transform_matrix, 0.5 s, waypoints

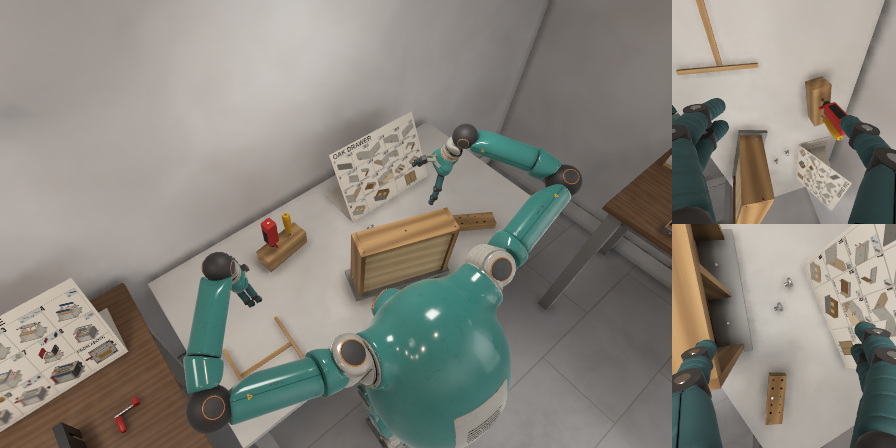R 421 -329 338, 28 23 -93, 92 -34 19, 126, tips 0 -75 145, 12 74 147, -12 74 146. L 415 338 337, 28 -23 -93, 96 -1 29, 110, tips 0 64 145, 12 -63 147, -12 -63 147. Base. Camera -234 438 1403, 51 -32 -80, -55 -83 -2
right matrix: 0.271 0.922 0.278 0.421 0.913 -0.337 0.228 -0.329 0.304 0.192 -0.933 0.338; gripper: 0.126; thumb: 0.000 -0.075 0.145; index: 0.012 0.074 0.147; middle: -0.012 0.074 0.146
left matrix: 0.076 0.958 0.276 0.415 0.974 -0.012 -0.228 0.338 -0.215 0.286 -0.934 0.337; gripper: 0.110; thumb: 0.000 0.064 0.145; index: 0.012 -0.063 0.147; middle: -0.012 -0.063 0.147
base: 0.000 0.000 0.000

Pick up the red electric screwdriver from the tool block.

right matrix: 0.271 0.921 0.279 0.421 0.913 -0.338 0.229 -0.330 0.305 0.193 -0.933 0.338; thumb: 0.000 -0.074 0.146; index: 0.012 0.074 0.146
left matrix: 0.076 0.958 0.275 0.414 0.974 -0.012 -0.227 0.337 -0.214 0.285 -0.934 0.337; thumb: 0.000 0.065 0.145
base: 0.013 0.048 0.067
